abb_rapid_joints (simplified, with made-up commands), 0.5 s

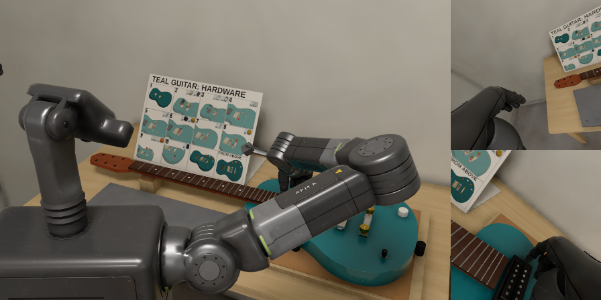R joints -15 115 10 118 67 -52 77, 461 -413 90, 0 0 -100, 91 -41 0, 48, tips 15 3 125, 15 90 126, 7 43 75, -10 40 66, -22 39 59. L joints 139 51 -68 94 96 -115 46, 389 268 460, 1 -1 -100, -100 0 -1, 96, tips 15 12 123, 21 -106 124, 4 -106 125, -13 -107 122, -28 -104 102. Torso joints 226. Base. Camera -529 -263 817, 86 2 -51, 1 -100 -2
T_ROB_R: MoveAbsJ [-15.4,115.5,9.8,118.3,66.5,-52.2,76.5], v10, fine, tool0;
T_ROB_R: g_MoveTo 48.4;
T_ROB_R: Set_thumb [15.1,3.2,124.5];
T_ROB_R: Set_index [15.3,90.1,125.6];
T_ROB_R: Set_middle [6.5,43.3,74.5];
T_ROB_R: Set_ring [-9.8,40.4,66.0];
T_ROB_R: Set_little [-21.6,39.3,59.3];
T_ROB_L: MoveAbsJ [138.5,50.6,-68.0,93.9,95.8,-115.3,45.5], v10, fine, tool0;
T_ROB_L: g_MoveTo 96.0;
T_ROB_L: Set_thumb [15.0,12.0,123.1];
T_ROB_L: Set_index [21.1,-105.7,124.2];
T_ROB_L: Set_middle [4.0,-106.2,125.3];
T_ROB_L: Set_ring [-12.6,-106.9,121.5];
T_ROB_L: Set_little [-28.2,-104.4,102.2];
Set_torso [225.7];
Set_base [0.0,0.0,0.0];

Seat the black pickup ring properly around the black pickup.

T_ROB_R: MoveAbsJ [-17.7,115.4,10.2,117.9,64.6,-51.2,77.9], v30, fine, tool0;
T_ROB_R: Set_thumb [15.4,3.1,124.5];
T_ROB_R: Set_middle [6.5,43.3,74.6];
T_ROB_R: Set_ring [-9.8,40.4,66.2];
T_ROB_R: Set_little [-21.4,39.2,58.6];
Set_base [-0.1,0.0,0.0];
